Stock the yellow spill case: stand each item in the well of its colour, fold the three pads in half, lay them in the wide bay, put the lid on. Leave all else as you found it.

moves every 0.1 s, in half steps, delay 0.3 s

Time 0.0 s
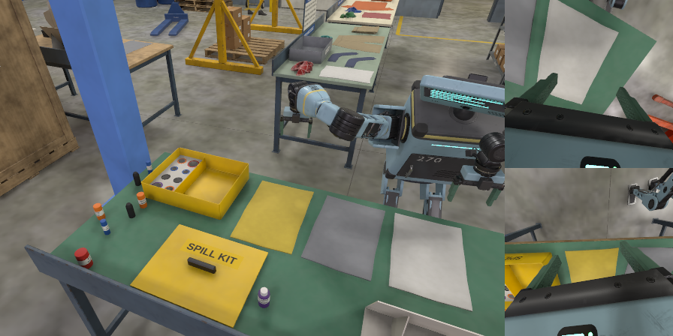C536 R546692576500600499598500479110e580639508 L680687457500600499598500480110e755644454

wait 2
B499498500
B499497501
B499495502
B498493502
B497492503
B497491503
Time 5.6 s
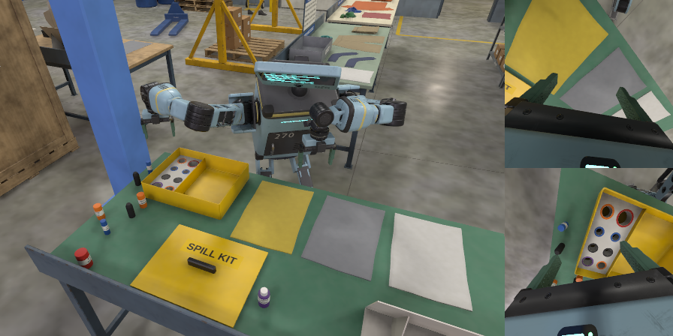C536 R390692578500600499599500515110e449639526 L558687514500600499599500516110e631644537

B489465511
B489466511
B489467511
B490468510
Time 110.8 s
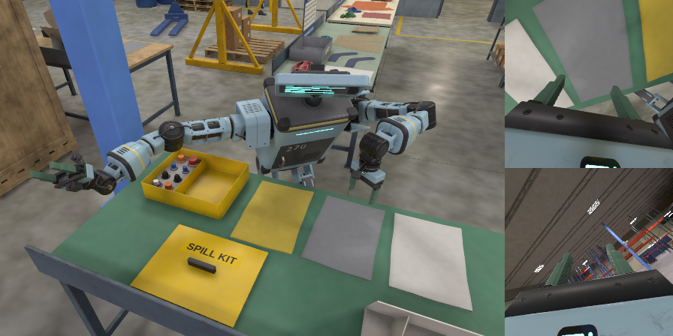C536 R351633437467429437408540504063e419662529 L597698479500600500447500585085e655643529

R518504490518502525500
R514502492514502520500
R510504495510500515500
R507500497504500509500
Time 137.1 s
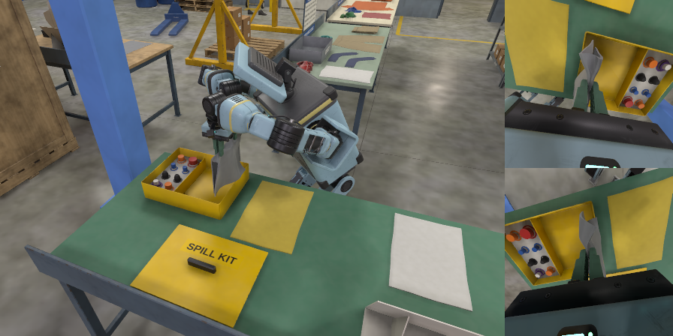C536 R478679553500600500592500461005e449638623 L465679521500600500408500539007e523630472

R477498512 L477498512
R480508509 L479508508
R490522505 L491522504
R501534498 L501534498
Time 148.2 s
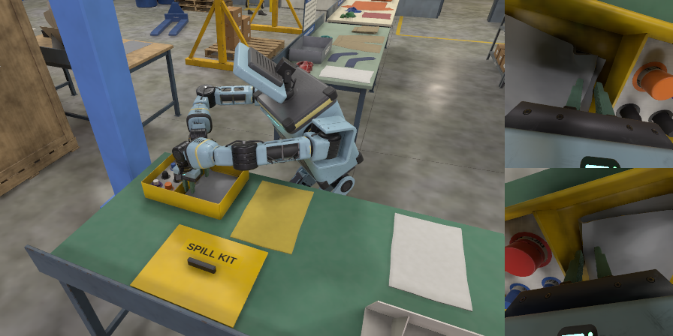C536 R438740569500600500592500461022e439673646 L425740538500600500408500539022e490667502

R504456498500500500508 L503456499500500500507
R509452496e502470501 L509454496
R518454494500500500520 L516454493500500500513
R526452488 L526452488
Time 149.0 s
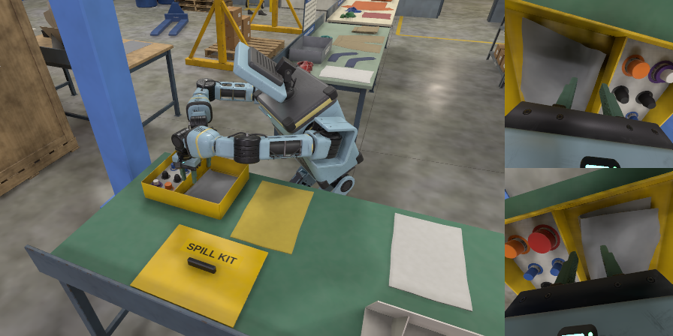C536 R440724569500600500592500461042e440664646 L427725537499600500408500539042e493657498

R522470490500500500503e502478489 L522470490501500498503
R516478493e502482489 L516478493
R512486496e501488494 L510486495
L507496497
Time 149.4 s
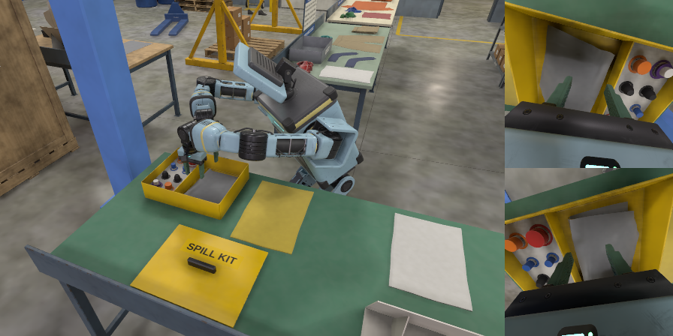C536 R448714565500600500592500461060e440659642 L435714534499600500408499539061e498649491

R501498498
hold
hold
R499510502500500500495
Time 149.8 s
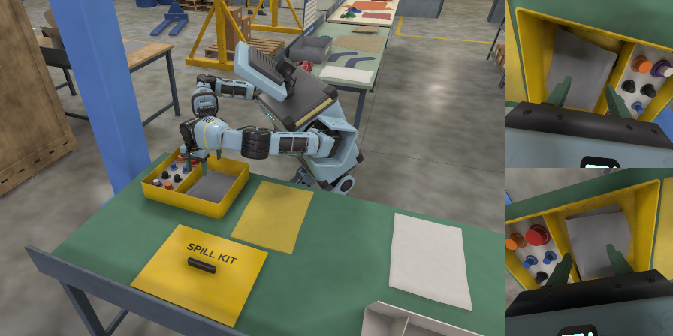C536 R451710564500600500592500461063e441656641 L438711533499600500408499539064e500646489

R501522503
R502536504500500500493
R502548504
R501562505500500500493
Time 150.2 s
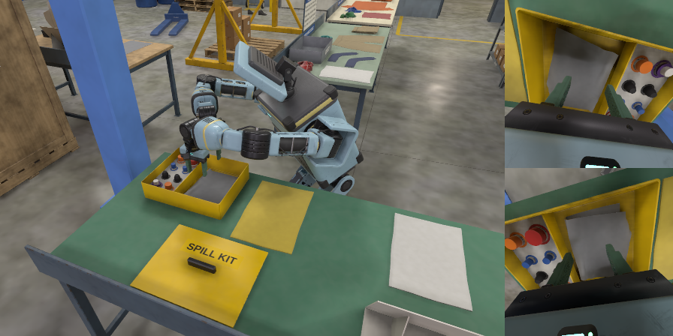C536 R451710564500600500592500461061e441657641 L438711533500600500408500539064e500646489

R503570507
R504568505500500500493e497528501
R502562504
R501546503500500500493 L500498500
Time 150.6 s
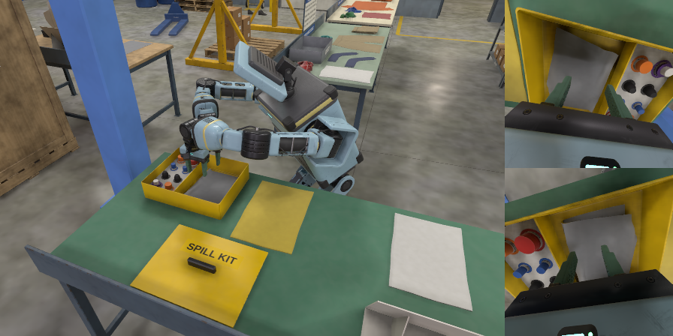C536 R451721565500600500592500461044e440663641 L438711533500600500408500539064e500646489

R501532503
R501524503500500500493
R499518502
R500516500500500500493
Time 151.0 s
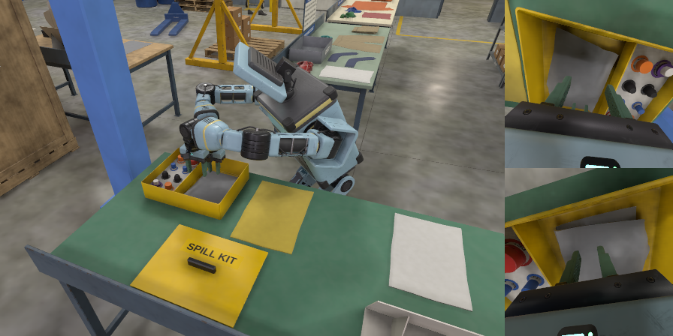C536 R452734565500600500592500461030e440669641 L438711533500600500408500539064e500647489

R502516501
R502516501500500500493
R500516500
R498516499500500500497
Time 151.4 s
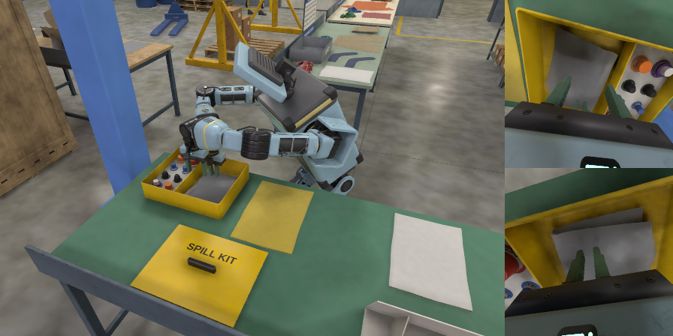C536 R452739566500600500592500461016e440671641 L438711533500600500408500539064e500647489

R500514500
R496508502500500500497
R491504506
R489504510
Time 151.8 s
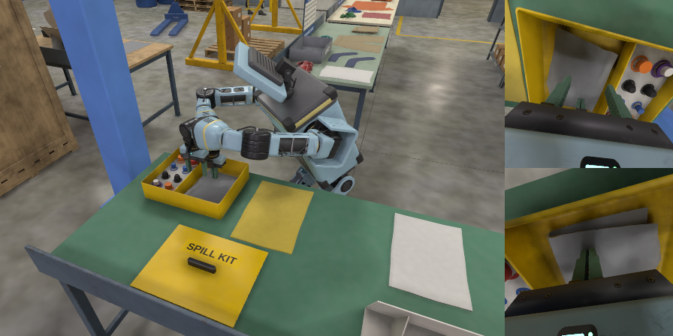C536 R452742566500600500592500461002e440673641 L438711533500600500408500539064e500647489

R489504510
R488502509
R487502511500500500500
R487502511
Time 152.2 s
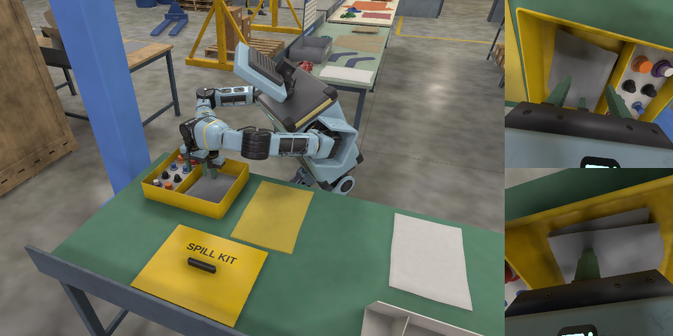C536 R451743567500600500592500461000e440674642 L438711533500600500408500539064e500647489

R488504509
R488504509
R487502511
R488502512
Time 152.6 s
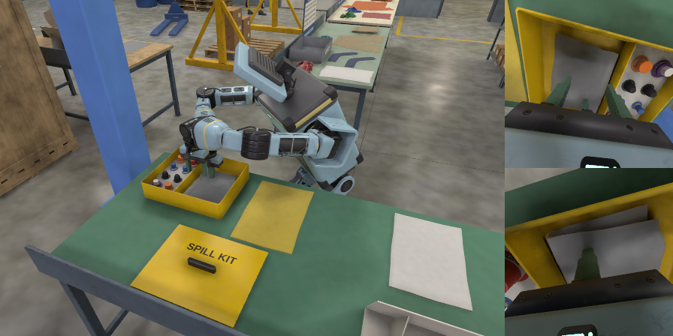C536 R448743568500600500592500461000e440674644 L438711533500600500408500539064e500647489

R489502510
hold
R496504502
hold
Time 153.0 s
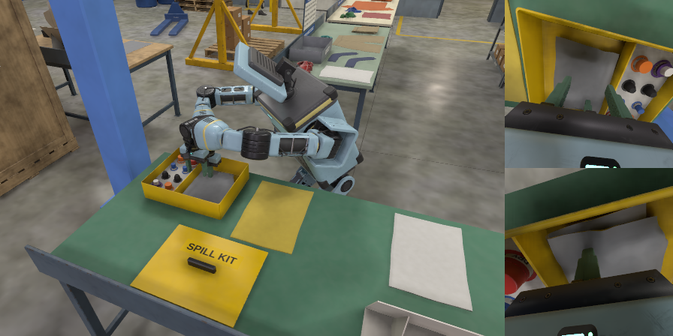C536 R446743570500600500592500461000e440674646 L438711533500600500408500539064e500647489

hold
R499490502e499488497 L500502500
R499478502e499480502 L501502498
R501466498 L503502495
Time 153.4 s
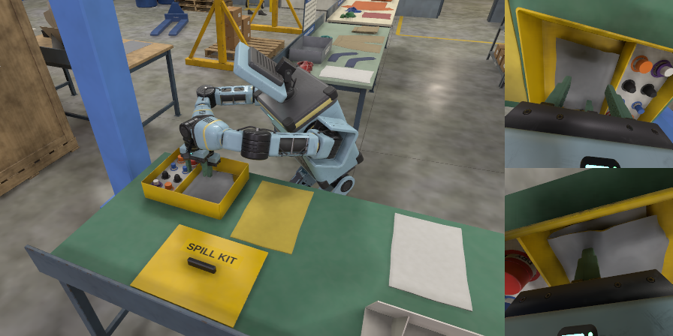C536 R445743571500600500592500461000e440674647 L438711533500600500408500539064e500647489

R506460494500502500500 L504502493500500500497
R509468494500508500500 L504504493
R509478494500518500500 L504506493
R511482490500526500500 L505506491
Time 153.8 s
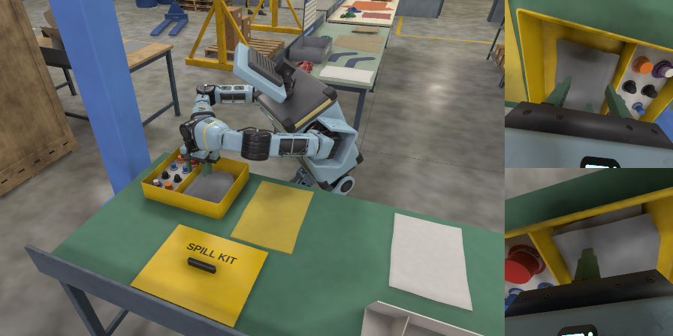C536 R445738571500600500592500461000e439671647 L438711532500600500408500539063e500647488

R514480488500532500500 L508506491500500500496
R518476485500534500500 L508506491
R521474485500536500500 L507506488500500500497
R522474483500536500500e501480482 L508508486
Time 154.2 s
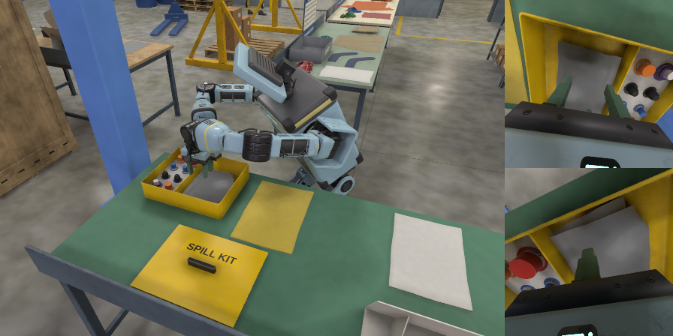C536 R447733569500600500585500447000e440668646 L440712530500600500408500539056e501647486

R522474483502536501510e502480478 L508508486500500500497
R522478483502536501506e501482482 L509510485
R521482485500536500500e502486480 L510510483500500500496
R521484485500538500500 L510510483
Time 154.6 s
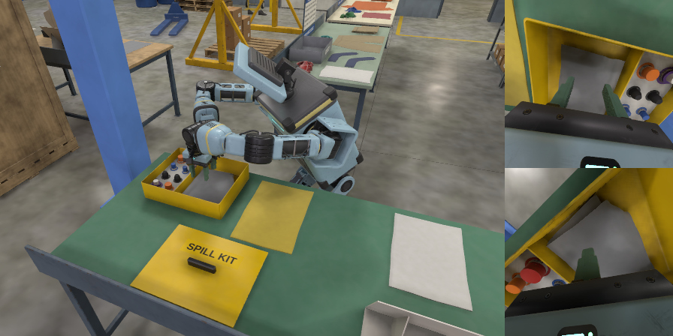C536 R452727565500600500568500426000e440665642 L441714528500600500408500539050e503648484

R521486485500538500507 L513510482500500500497
R524488484500536500500 L511510481
R522488483500536500504 L509508485
R521492485500536500500 L509510485
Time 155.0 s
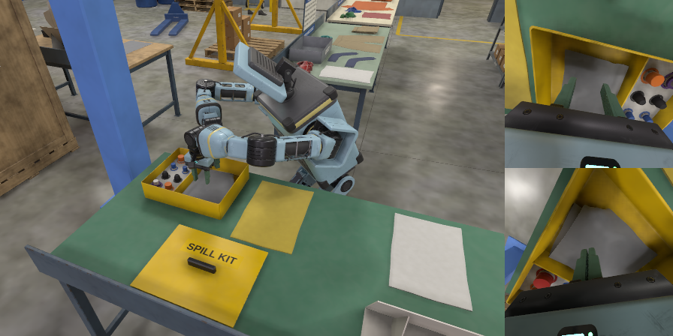C536 R457723562499600500544501410003e440662638 L444716524500600500408500539043e505648481

R521494485500536500505 L508510486500500500495
R523496486500536500500e503490483 L508508486
R523498486500536500505e504488481 L507506488
R523500486500536500500e504490481 L506506490
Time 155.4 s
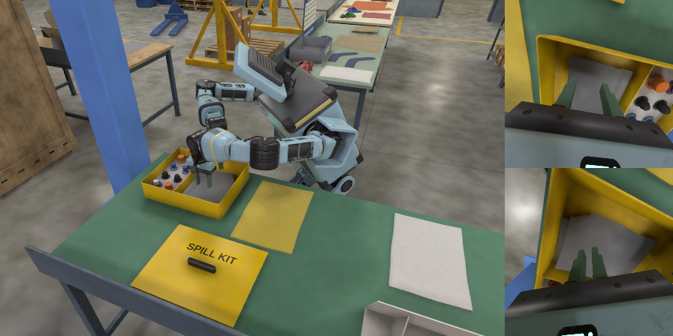C536 R462721559499600500518501402017e441660634 L446718521499600500408499539039e507649477

R521500485500536500505 L508506491500500500497
R521500485500536500500 L507506492
R520500486500534500503 L504504493
R516500489500528500500 L504504493
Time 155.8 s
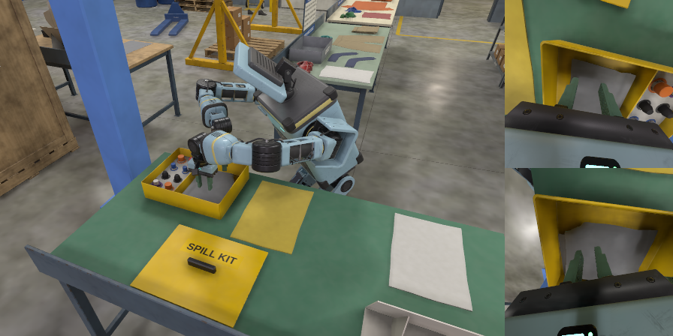C536 R466721556499600500494500400022e442658629 L447719518499600500408499539039e509650475

R513502489498522499500 L503502495
R511502493498516499500 L502502497
R507500497500510500500 L501502498
L501502498
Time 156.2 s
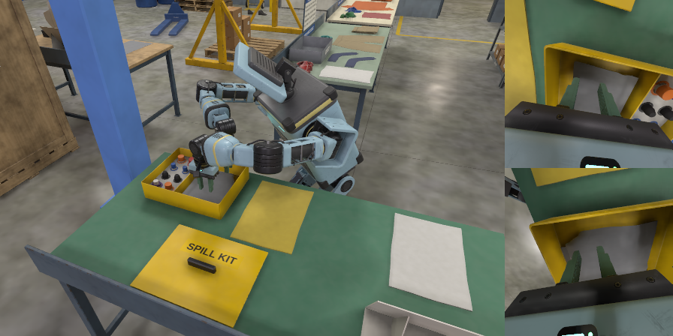C536 R471721553500600501468500405030e443658625 L449720517499600500408499539036e510650473

R501500498500502500500
hold
hold
R500510500 L501510498500500500497
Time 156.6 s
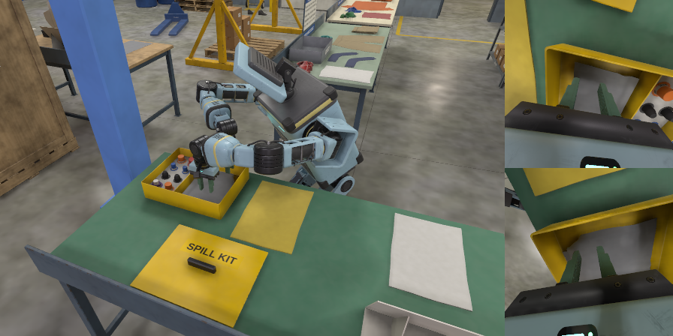C536 R472721552500600500462500408030e443658624 L449721516499600500408499539036e510650473

R500524500 L504522498500500500497
R502540501 L506540494
R502550501 L507552492
R502558501e499526495 L508560491
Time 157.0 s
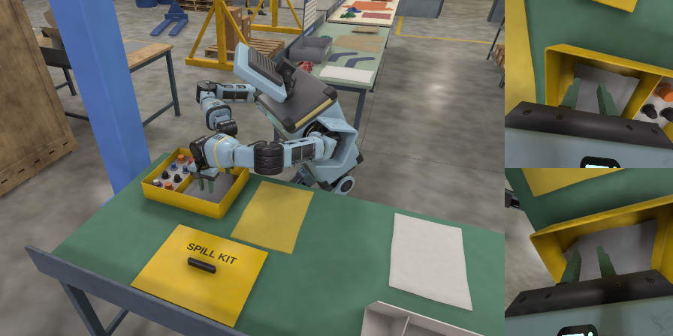C536 R472722552500600500461500408030e443658623 L449721516499600500408499539033e510651473

R500558500e500526493 L508558491498500499500
R502546501500498500500e499524497 L507548492
R501534503e500518496 L505534496500498500500
R500524500 L504522498
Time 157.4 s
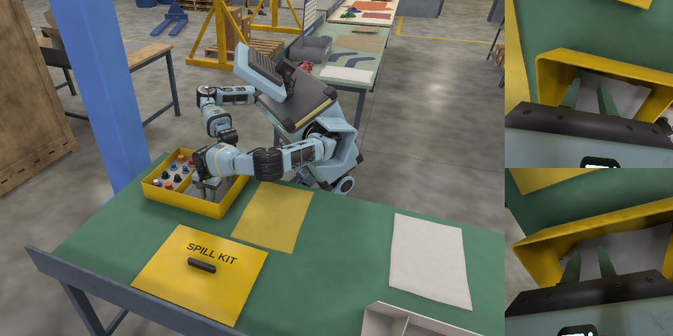C536 R472733552500600500461500408030e443664622 L451733514500600500408500539033e510656471

R500516500 L504518498
R500510500 L500512500
R500514500 L500514500
R500514500 L500514500
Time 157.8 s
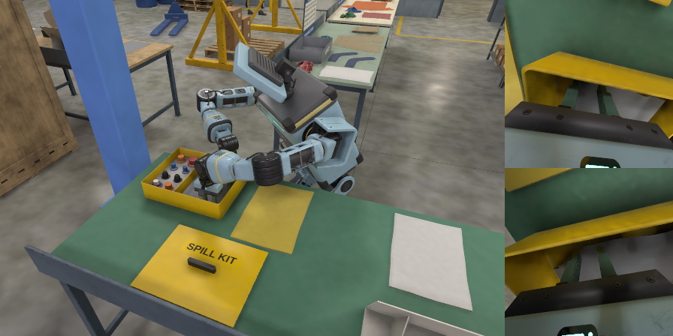C536 R472740552500600500462500407030e443668622 L452740513500600500408500538033e510660471

R500512500 L500512500
R500512500 L500512500
R500512500 L500512500
R500510500
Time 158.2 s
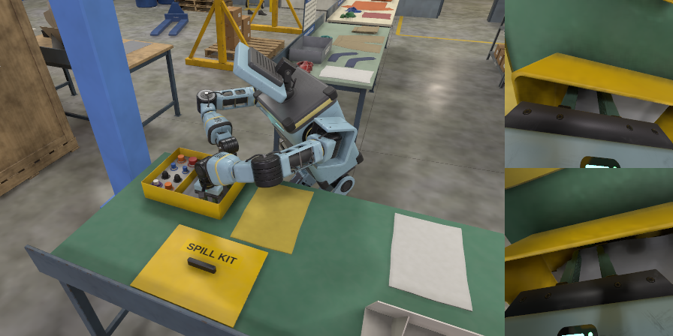C536 R472743552500600500462500407030e443670621 L452743513500600500408500538033e509661471

L501508498
hold
hold
R500508500500500500495 L498506499499500497493
R499506497 L496506500
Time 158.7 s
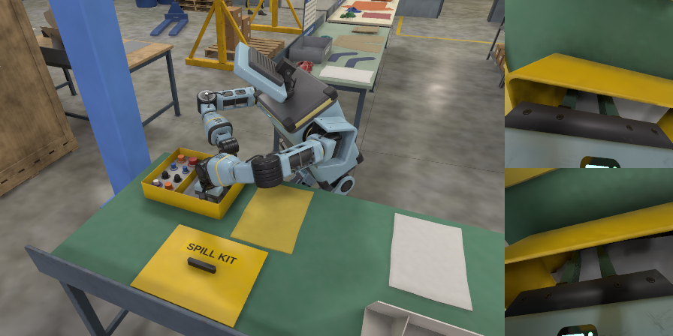C536 R472744552500600500462500408030e443670621 L452744513499600500408499538032e509662471

R499506495501500498493 L496506502498500499495
R497508493501500498493 L496506502500500500493
R497506493 L496506502
R498506496498500499494 L495506501499500497495
R498508496 L495506501
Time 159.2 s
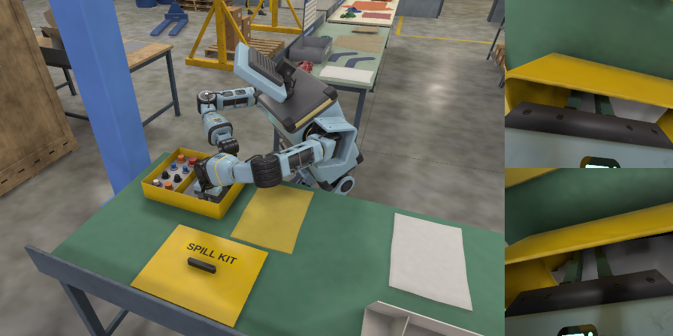C536 R472744552500600501462500408023e443670621 L451744514500600500408500538021e508662471

R498506496500500500494 L495506501500500500495
R497506493 L495506501
R496506495500500500497 L496506500500500500497
L497506501
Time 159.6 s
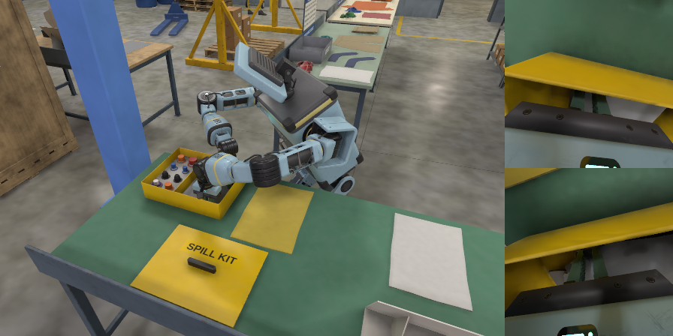C536 R472744551500600500462500408014e443671620 L450744514500600500408500538013e508663472

R498506499
hold
R498506499501500498497
hold
